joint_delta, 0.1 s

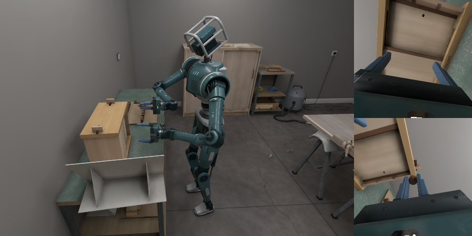R joints 63 3 -98 104 -29 -111 1, 481 39 281, 99 -14 2, -2 2 100, 20. L joints 21 50 -62 108 -68 -40 24, 514 170 157, 96 -29 2, 2 0 -100, 110. Torso joints 503. Base. Camera 518 1225 840, -20 -85 -49, -97 23 0

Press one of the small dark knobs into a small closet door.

R459512506442467561524480 L504502499507516500482497 B500500500
